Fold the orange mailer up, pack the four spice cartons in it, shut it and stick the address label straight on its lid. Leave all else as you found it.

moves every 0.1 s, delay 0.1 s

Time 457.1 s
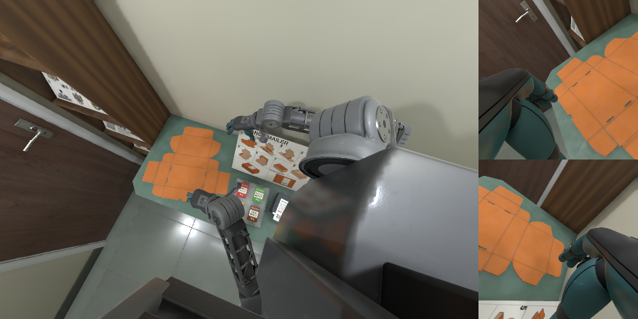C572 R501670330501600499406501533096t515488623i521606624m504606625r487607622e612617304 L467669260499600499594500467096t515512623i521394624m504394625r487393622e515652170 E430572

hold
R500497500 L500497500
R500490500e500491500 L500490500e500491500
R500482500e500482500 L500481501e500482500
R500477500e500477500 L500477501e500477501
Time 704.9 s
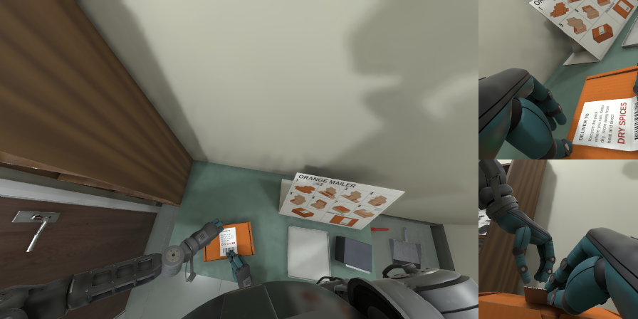C569 R487702214446540574510416553000t515540624i524549625m506552625r490543555e571646195 L472697239519597513428523435021t515471624i521436625m504435625r488435622e372606200 E488569

L518505492501499498500
L524506490502500498500
L523505491502500498500
L522505491502500498500
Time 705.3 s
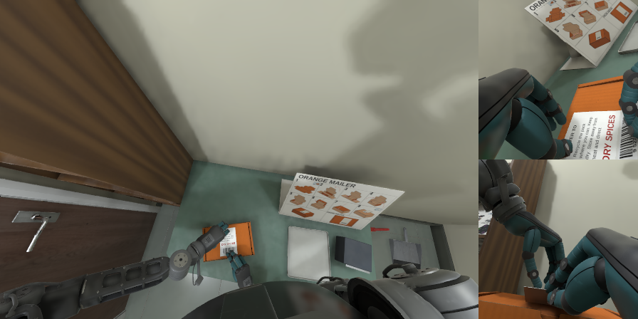C569 R487702214446540574510416553000t515540624i524549625m506552625r490543555e571646195 L480699236521596516429526435021t515471624i521436625m504435625r488435622e375611200 E488569

L521505491502500498500
L513507494
L504508498
L500508500
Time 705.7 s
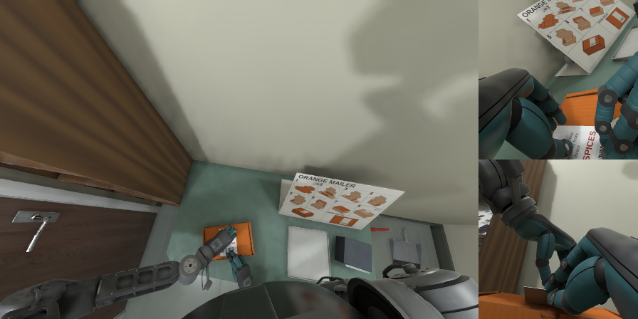C569 R487702214446540574510416553000t515540624i524549625m506552625r490543555e571646195 L487702233523596518429529436021t515471624i521436625m504435625r488435622e379618200 E488569

L500507500
Rm499493496 L499500502
L497493505
L493492510500500500500
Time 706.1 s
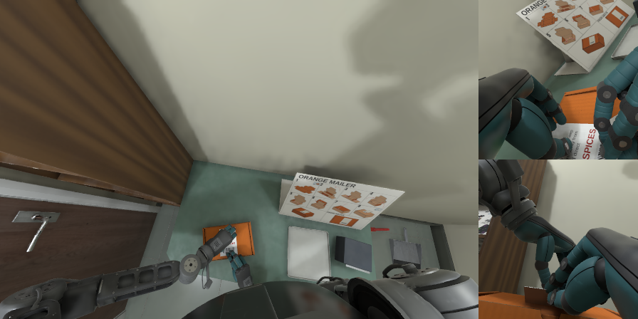C569 R487703214446540574510416553000t515540624i524549625m506551625r490543555e571646195 L486702234523596517429529435020t515470624i521436625m504435625r488435622e380618200 E488569

L489496514499500501500
L488499516
R500500500 L488501516499500501500
L492504510
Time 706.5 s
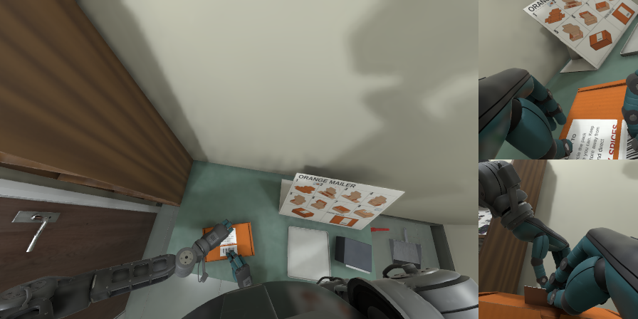C569 R487702214446540574510416553000t515540624i524549625m505551625r490543555e571646195 L482700239522596516429528435020t515471624i521436625m504435625r488435622e377615202 E488569

L498507504
L501509500
R500499500t502510496i499495498m500495497e501501504 L500509499
R501495502499500500500t501503499i500498499m500498499
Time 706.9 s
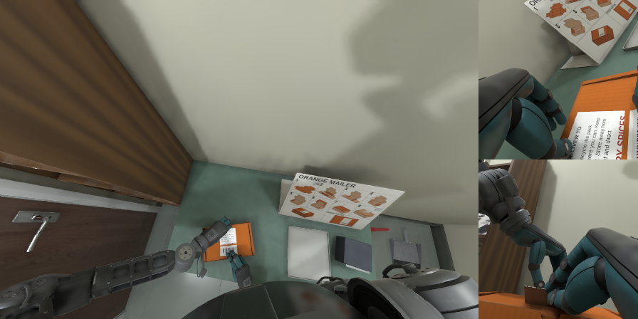C569 R487702214446540574510416553000t514540624i524549625m505551625r490543555e571646195 L481703241522596516429527435019t515469624i521436625m504435625r488435622e378615203 E488569

R501491505497500500500t500499500i500501500m500501500 L500507500
R501489506497500500500t500498500i500506502m500504501 Lt499504501
R502489506497500500500t501502500i500502501m500502501 Lt499505502
R502490505497500500500t501501499i500504500m500503500
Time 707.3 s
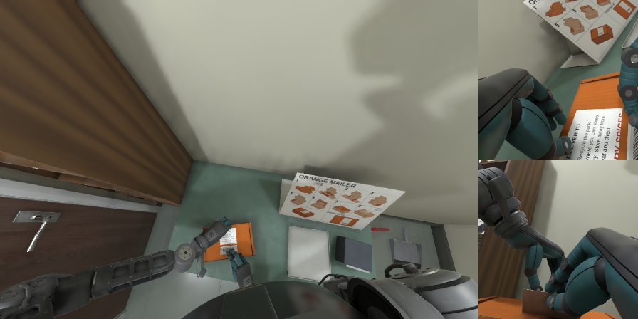C569 R487699216447543573510418556003t513534625i523550626m506553625r490543555e576646196 L480703241522596515429527435017t516467623i521436625m504435625r488435622e378615203 E488569

R503491504497500499500t502500499i500505500m500505500r500500501 Lt499506502
R503492504497499499500t502488498i500521500m500517500r500498505 Lt499507502
R502492505497499500500t503499498i500509500m500507500r500497506 Lt498508502
R502492505497500500500t503491497i500514499m500512500r500498506 Lt498509502
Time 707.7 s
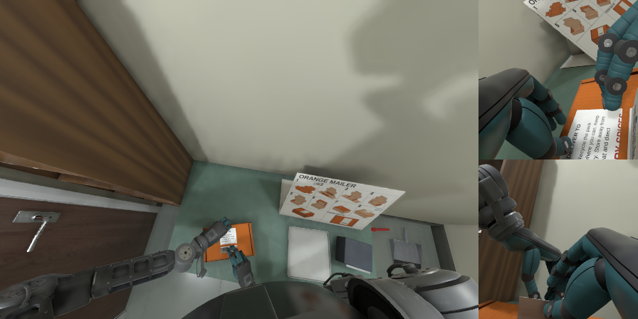C569 R487696219446547570509420560026t514522625i524563626m506564625r490541558e581645197 L480703241522596515429527435017t516467624i521436625m504435625r488435622e378615203 E488569

R502493505497500500500t503497498i500505500m501504500r500499505
R502493505497500500500t503487498i500516500m501516500r500500504 Lt498510502
R502493504497500500500t503477498i500524500m500524500
R502495500t504468496i500529500m500531500 Lt498510502
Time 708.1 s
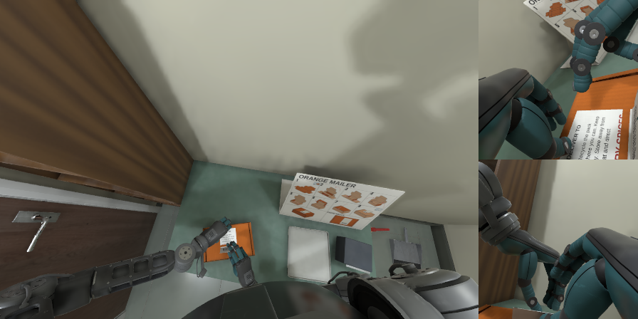C569 R488693221447550568509423563054t514508623i524577626m507577625r490540565e585644198 L481703241522596515429527435018t515468624i521436625m504435625r488435622e377615203 E488569

R502498495t505472495i500519500r500500501 Lt498511502
R500499494t505483496i500509499 L500507500
R500498491i500503499 Lt499511502
Rt502502501m500501500 Lt498511502
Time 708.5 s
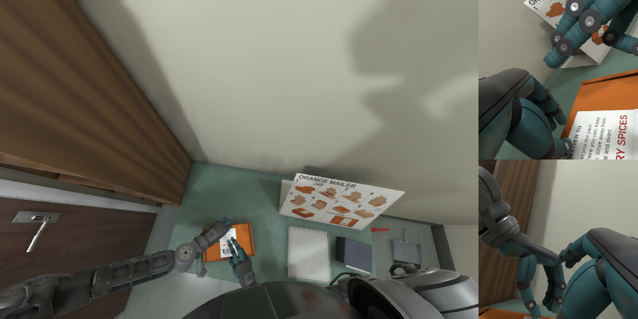C569 R488692220446550568509423564096t518478619i524602626m506604625r490540566e586644198 L481703241522596515429527435019t515469624i521436625m504435625r488435622e377615203 E488569

Rt497511505
Rt497512505 Lt499512502
Rt498508503
Rt499504501i500503499 Lt498512502
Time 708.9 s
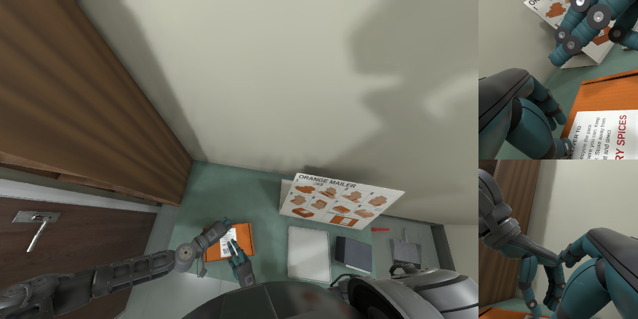C569 R488692219447551568509424564096t516487623i524601626m506604625r490540566e586644197 L481702241522596515429527435019t515469624i521436625m504435625r488435622e378615203 E488569

Lt498513502
hold
R502500500
hold
Lt498514502
hold
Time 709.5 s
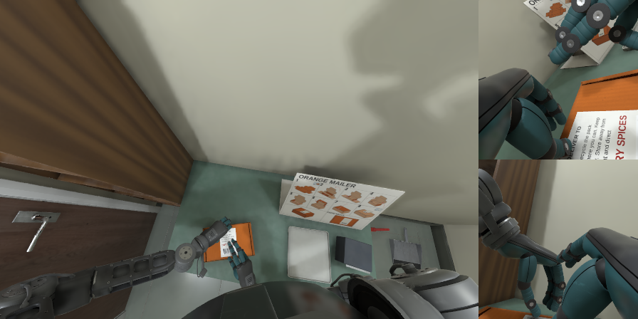C569 R489692219447551568509424564096t515490623i524603625m506604625r490540566e587644197 L481702241522596515429527435019t515470624i521436625m504435625r488435622e378615203 E488569

R500500499
R501499495
R504497488
R511494486e507497498 L499503498
R520491489e516495501 L500494495t498514502
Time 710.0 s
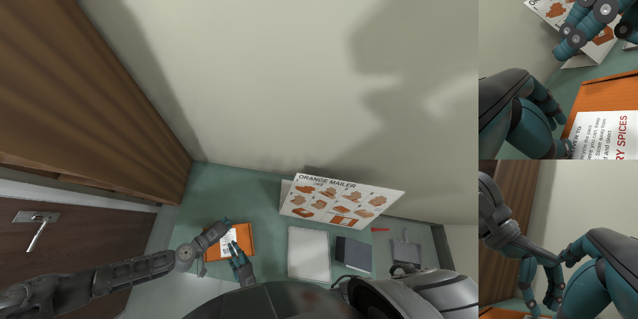C569 R489691216446551568509424564096t515490623i524603625m506604625r490540566e587643196 L481702241522596515429527435020t515470624i521436625m504435625r488435622e378615203 E488569

R525489493e523493502 L502489490
R527488493e525491501 L505489484501500499500t500502501
R527488494e524490502 L508491480t502491499
R527488494e522489502 L509493478t502489498
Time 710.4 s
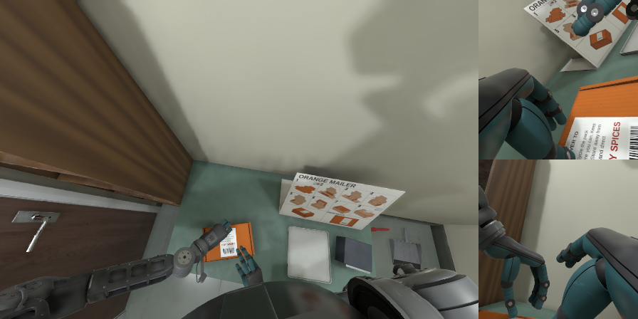C569 R499687213447551568509424564096t515490623i524603625m506604625r490540566e596640197 L482699237522596516429527435032t513483626i521436625m504435625r488435622e376614201 E488569

R521491495e517491501 L509497479501500500500t501492498
R510495498e508496500 L510501478501500499500t500496499
Re501500500 L509505477
L507509479t500499500
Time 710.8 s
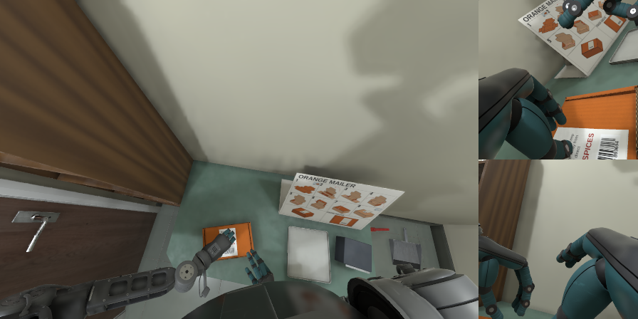C569 R507683211446551567509424564096t515490623i524603625m506604625r490540566e603637197 L486697228523596517429529435021t515472624i521436625m504435625r488435622e377616197 E488569

R500501500 L505511484
L503511493
L500509499
L500509501
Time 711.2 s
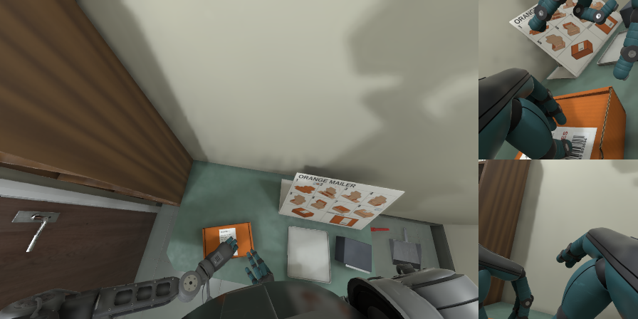C569 R507683211447551568509424564096t515490623i524603625m506604625r490540566e603637197 L488701221523596517429529435021t515471624i521436625m504435625r488435622e380619195 E488569

L500503500
L500494500
L500490500
hold
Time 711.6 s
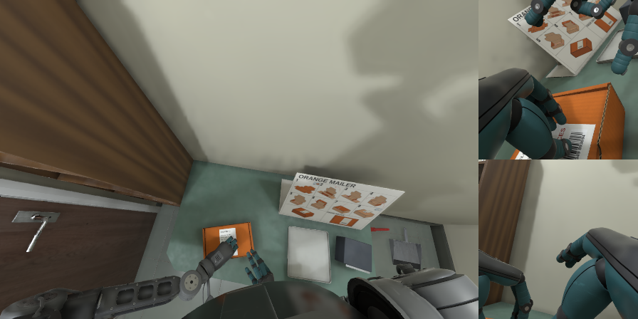C569 R507683211447551568509424564096t515490623i524603625m506604625r490540566e603637197 L488702221523596517429529436020t515470624i521436625m504435625r488435622e380619195 E488569

hold
hold
L493485504498500503500
L484472507495500505500t500507500i500494500m500494500r500494500
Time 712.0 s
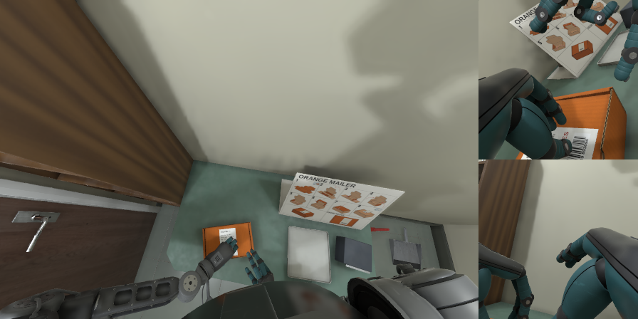C569 R507683211447551568509424564096t515490623i524603625m506604625r490540566e603637197 L488700221523596517429529435020t515470624i521436625m504435625r488435622e379618195 E488569

L470476508494500506500t500518500i500482500m500482500r500484500
L461488507495501505500t500529500i500472500m500474500r500476501
L456493507496501505500t501532499i500470499m500469500r500466500
L455494507496500505500t500525498i500479499m500476499
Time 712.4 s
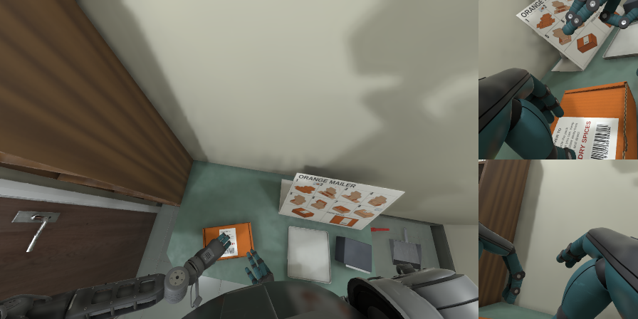C569 R507683211447551568509424564096t515490623i524603625m506604625r490540566e603637197 L476692224516598510427519434055t515488625i521418626m504418626r488419623e371606195 E488569

L455494507496500505500t500513498m500486499
L458495507496500504500i500495499r500496499
L474497504
L491499502
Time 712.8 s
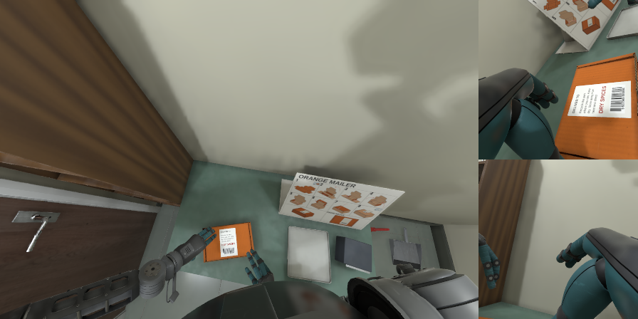C569 R507683211446551568509424564096t515490623i524603625m506604625r490540566e603637197 L457689227509599504426510433096t515512623i521396625m504394625r488394622e365590189 E488569

hold
hold
hold
hold
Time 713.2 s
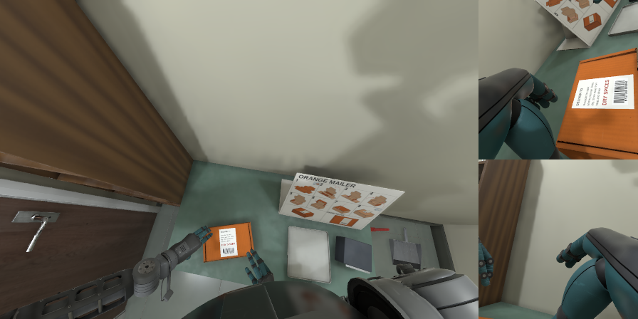C569 R507683211447551568509424564096t515490623i524603625m506604625r490540566e603637197 L455689227509600504426509433096t515512623i521394624m504394625r488393622e364588188 E488569

hold
hold
hold
hold
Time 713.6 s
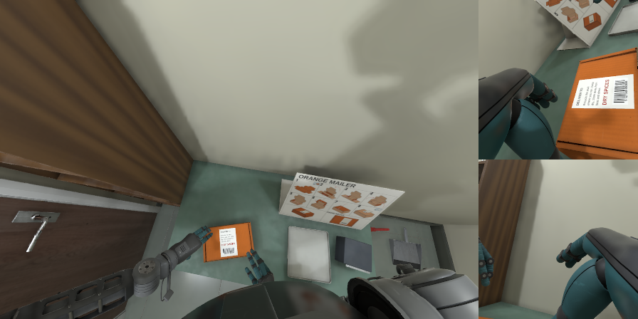C569 R507683211447551568509424564096t515490623i524603625m506604625r490540566e603637197 L455689227509600504426509433096t515512623i521394624m504394625r488393622e364588188 E488569

hold
hold
hold
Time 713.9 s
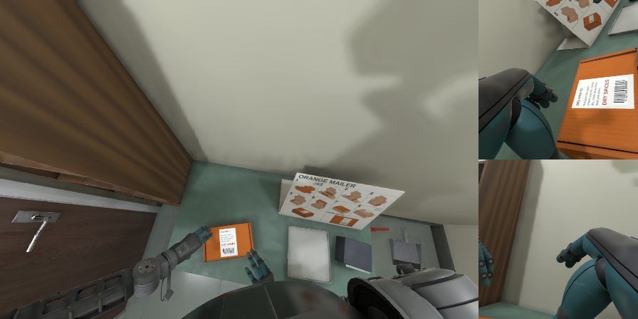C569 R507683211447551568509424564096t515490623i524603625m506604625r490540566e603637197 L455689227509600504426509433096t515512623i521394624m504394625r488393622e364588188 E488569

hold
hold
hold
hold
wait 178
done
